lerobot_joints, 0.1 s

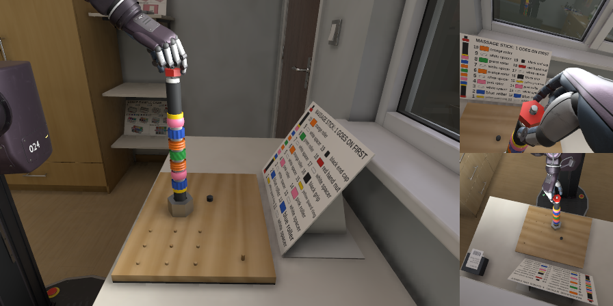R joints 158 28 -120 118 102 -67 122, 433 -33 393, 22 35 -91, 84 -54 0, 26, tips 13 13 104, 13 66 106, 6 36 62, -8 33 55, -18 33 49. Torso joints 536. Base. Camera 450 -653 472, 17 90 -41, 98 -17 2
{"j1.pos": 158.2, "j2.pos": 27.9, "j3.pos": -120.2, "j4.pos": 118.5, "j5.pos": 101.8, "j6.pos": -67.1, "j7.pos": 122.1, "grip.pos": 33, "thumb_x.pos": 12.6, "thumb_y.pos": 12.5, "thumb_z.pos": 104.3, "index_x.pos": 13.0, "index_y.pos": 66.3, "index_z.pos": 105.6, "middle_x.pos": 5.5, "middle_y.pos": 36.3, "middle_z.pos": 61.8, "ring_x.pos": -7.9, "ring_y.pos": 33.3, "ring_z.pos": 54.9, "little_x.pos": -18.2, "little_y.pos": 33.1, "little_z.pos": 49.5, "t1.pos": 536.0, "forward.pos": 0.0, "left.pos": 0.0, "turn_left.pos": 0.0}

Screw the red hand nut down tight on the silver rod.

{"j1.pos": 144.7, "j2.pos": 42.5, "j3.pos": -109.1, "j4.pos": 116.3, "j5.pos": 103.5, "j6.pos": -59.2, "j7.pos": 84.6, "grip.pos": 33, "thumb_x.pos": 12.7, "thumb_y.pos": 12.5, "thumb_z.pos": 104.3, "index_x.pos": 12.8, "index_y.pos": 66.7, "index_z.pos": 105.6, "middle_x.pos": 5.5, "middle_y.pos": 36.4, "middle_z.pos": 62.7, "ring_x.pos": -7.9, "ring_y.pos": 33.3, "ring_z.pos": 55.0, "little_x.pos": -18.0, "little_y.pos": 33.2, "little_z.pos": 48.7, "t1.pos": 536.4, "forward.pos": 0.0, "left.pos": 0.0, "turn_left.pos": 0.0}
